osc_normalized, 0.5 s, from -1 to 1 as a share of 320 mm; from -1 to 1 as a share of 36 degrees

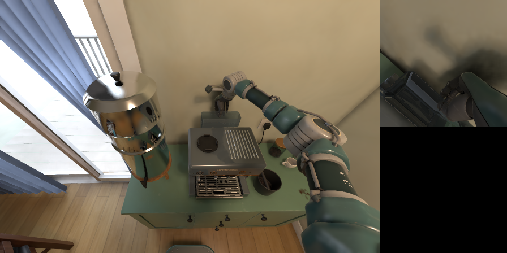R 691 -158 1098, -29 -4 -96, 94 14 -29, 0, tips 15 45 123, 21 58 124, 3 57 124, -12 54 122, -28 57 110. Base. Head 0 47. Camera 137 -4 1605, 68 0 -73, 0 -100 0

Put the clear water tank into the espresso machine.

[-0.004, 0.009, -0.181, -0.005, -0.060, -0.017, 1.00, 0.000, 0.000, 0.000, 0.000, 0.000, 0.000, 0.000, 0.000, 0.000, 0.000, 0.000, 0.000, 0.000, 0.000, 0.000, 0.000, 0.000, 0.000, 0.000, 0.000]
